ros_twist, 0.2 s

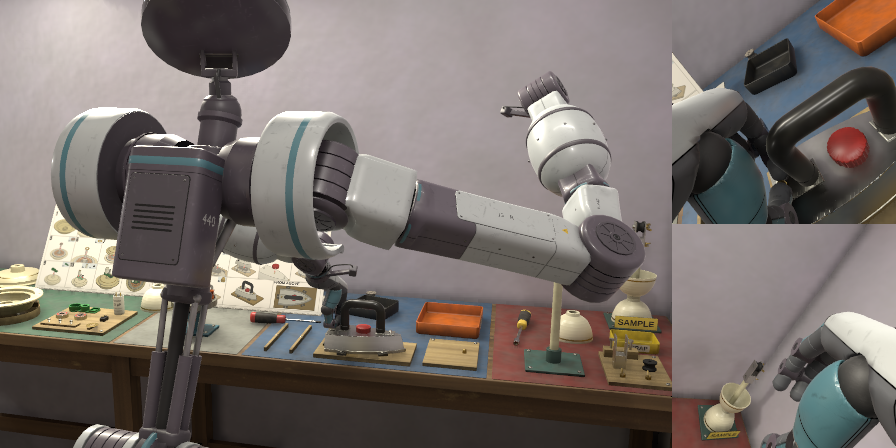R 762 -561 485, 34 -17 -93, 83 -41 38, 46, tips 22 25 153, 34 91 155, 9 91 154. L 623 -8 62, 0 1 -100, -100 -9 0, 0, tips 23 -44 133, 28 -69 136, 9 -54 88. Base. Camera -988 -625 677, 92 35 -20, 36 -93 0

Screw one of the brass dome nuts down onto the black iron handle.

right_twist: {linear: {x: 0.000, y: 0.000, z: 0.000}, angular: {x: 0.00, y: 0.00, z: 0.00}}
right_gripper: {position: 0.046}
right_thumb: {thumb_x: 0.000, thumb_y: 0.000, thumb_z: 0.000}
right_index: {index_x: 0.000, index_y: 0.000, index_z: 0.000}
right_middle: {middle_x: 0.000, middle_y: 0.000, middle_z: 0.000}
left_twist: {linear: {x: 0.004, y: -0.001, z: 0.001}, angular: {x: 0.02, y: 0.03, z: -2.03}}
left_gripper: {position: 0.000}
left_thumb: {thumb_x: 0.005, thumb_y: -0.015, thumb_z: -0.014}
left_index: {index_x: 0.005, index_y: 0.013, index_z: -0.013}
left_middle: {middle_x: 0.000, middle_y: 0.003, middle_z: -0.007}
cmd_vel: {linear: {x: 0.000, y: 0.000}, angular: {z: 0.00}}
